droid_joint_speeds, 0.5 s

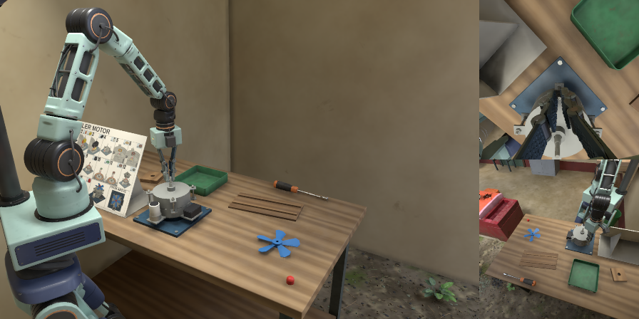R joints -29 24 -7 117 4 39 114, 416 170 128, 0 0 -100, 100 -7 0, 9. Torso joints 392. Base. Camera -111 -1040 742, 52 76 -39, 82 -57 0

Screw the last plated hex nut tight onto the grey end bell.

[-0.05, 0.01, -0.06, -0.01, 0.03, 0.01, 0.20, 1.00, 0.000, 0.000, 0.000, 0.000]
